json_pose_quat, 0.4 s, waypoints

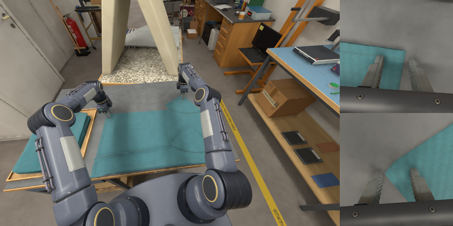R 689 -284 833, -3 1 -100, -99 12 3, 42. L 648 234 833, -4 0 -100, 99 -12 -4, 38. Base. Head -15 52. Camera 47 -19 1510, 59 -16 -79, -26 -97 0
{"right": {"position": [0.689, -0.284, 0.833], "rotation": [0.009, 0.662, -0.749, -0.011], "gripper": 0.042}, "left": {"position": [0.648, 0.234, 0.833], "rotation": [0.014, -0.749, -0.663, 0.015], "gripper": 0.038}, "base": [0.000, 0.000, 0.000], "head": [-0.260, 0.908]}

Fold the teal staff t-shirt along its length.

{"right": {"position": [0.685, -0.283, 0.831], "rotation": [0.007, 0.662, -0.749, -0.008], "gripper": 0.034}, "left": {"position": [0.645, 0.234, 0.832], "rotation": [0.013, -0.749, -0.663, 0.009], "gripper": 0.031}}
